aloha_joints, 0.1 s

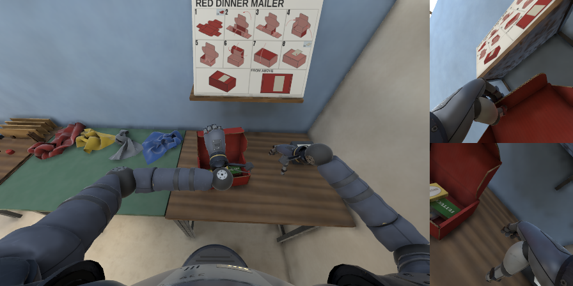R joints 13 49 -20 114 40 -67 19, 502 -284 985, 0 0 -100, 97 24 0, 92, tips 15 -6 124, 21 101 125, 4 100 125, -13 101 121, -28 100 104. L joints 52 15 -89 104 -44 -97 89, 565 0 1110, 84 13 -52, -52 -7 -85, 0, tips 15 -42 122, 21 -56 124, 4 -55 125, -12 -56 121, -27 -65 109. Torso joints 836. Base. Head 1 49. Camera 127 1 1545, 66 1 -75, 1 -100 0
[0.902, 0.263, -1.559, 1.820, -0.759, -1.700, 1.554, 0.00, 0.015, -0.042, 0.122, 0.021, -0.056, 0.124, 0.004, -0.055, 0.125, -0.012, -0.056, 0.121, -0.027, -0.065, 0.109, 0.219, 0.858, -0.348, 1.990, 0.707, -1.171, 0.327, 0.96, 0.015, -0.006, 0.124, 0.021, 0.101, 0.125, 0.004, 0.100, 0.125, -0.013, 0.101, 0.121, -0.028, 0.100, 0.104, 0.836, 0.000, 0.000, 0.000, 0.012, 0.850]

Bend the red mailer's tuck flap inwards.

[0.892, 0.264, -1.573, 1.789, -0.790, -1.688, 1.587, 0.00, 0.017, -0.049, 0.119, 0.021, -0.050, 0.122, 0.005, -0.046, 0.121, -0.012, -0.054, 0.120, -0.027, -0.065, 0.109, 0.223, 0.856, -0.350, 1.986, 0.707, -1.172, 0.325, 0.96, 0.015, -0.007, 0.124, 0.021, 0.100, 0.125, 0.004, 0.101, 0.125, -0.013, 0.102, 0.121, -0.028, 0.100, 0.104, 0.836, 0.000, 0.000, 0.000, 0.009, 0.850]
